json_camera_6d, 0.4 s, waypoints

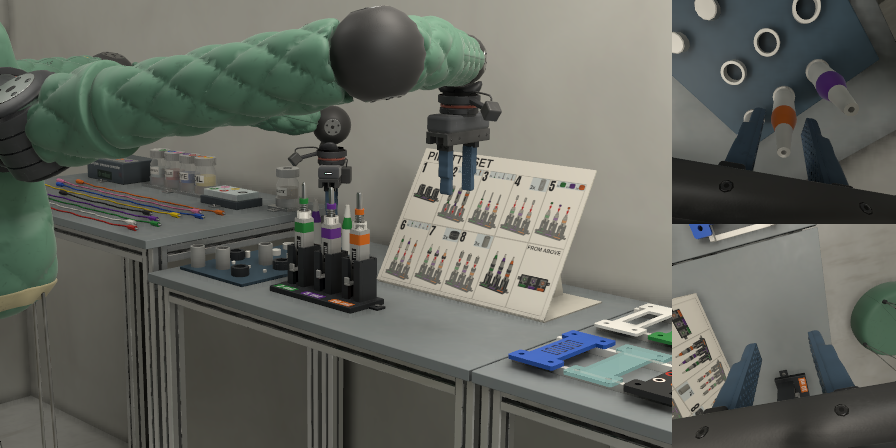R 203 -65 1862, 0 98 21, -71 15 -69, 46. L -10 -20 2552, 0 98 20, 13 -20 97, 36. Camera 591, 0 -98 -20
{"right": {"position": [0.203, -0.065, 1.862], "rotation": [0.703, 0.148, -0.695, -0.711, 0.146, -0.688], "gripper": 0.046}, "left": {"position": [-0.010, -0.020, 2.552], "rotation": [-0.992, -0.026, 0.124, 0.126, -0.202, 0.971], "gripper": 0.036}}

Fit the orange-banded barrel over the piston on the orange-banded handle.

{"right": {"position": [0.203, -0.065, 1.862], "rotation": [0.703, 0.149, -0.695, -0.711, 0.146, -0.688], "gripper": 0.046}, "left": {"position": [-0.010, 0.019, 2.560], "rotation": [-0.992, -0.024, 0.124, 0.126, -0.204, 0.971], "gripper": 0.036}}
